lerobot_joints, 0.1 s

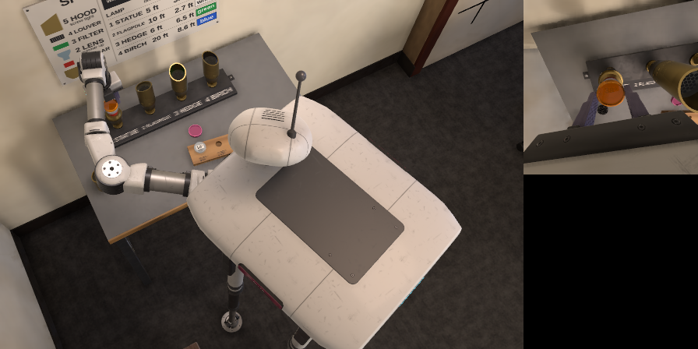R joints -48 97 87 85 82 93 156, 811 54 157, -1 0 -100, -22 -97 0, 47. Torso joints 627. Base. Camera -163 439 1719, 25 -32 -91, -72 -69 5
{"j1.pos": -48.1, "j2.pos": 97.5, "j3.pos": 87.5, "j4.pos": 84.6, "j5.pos": 82.4, "j6.pos": 93.4, "j7.pos": 156.1, "grip.pos": 43, "t1.pos": 627.4, "forward.pos": 0.0, "left.pos": 0.0, "turn_left.pos": 0.0}

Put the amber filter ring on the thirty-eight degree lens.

{"j1.pos": -48.2, "j2.pos": 97.3, "j3.pos": 87.6, "j4.pos": 84.6, "j5.pos": 82.6, "j6.pos": 93.3, "j7.pos": 156.1, "grip.pos": 38, "t1.pos": 627.3, "forward.pos": 0.1, "left.pos": 0.0, "turn_left.pos": 0.0}
